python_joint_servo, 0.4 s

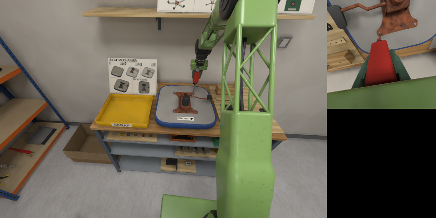R joints -4 37 94 0 38 1, 937 58 1009, 20 1 -98, -5 100 0, 41. Torso joints 609. Base. Camera 21 204 1535, 72 8 -69, 11 -99 0
arm.servo_j([-0.066, 0.649, 1.635, -0.002, 0.661, 0.016])
arm.gripper.move(0.041)
torso.move(0.609)
base.move(0.000, 0.000, 0.000)

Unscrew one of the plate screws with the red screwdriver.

arm.servo_j([-0.066, 0.656, 1.636, -0.001, 0.661, 0.015])
arm.gripper.move(0.032)
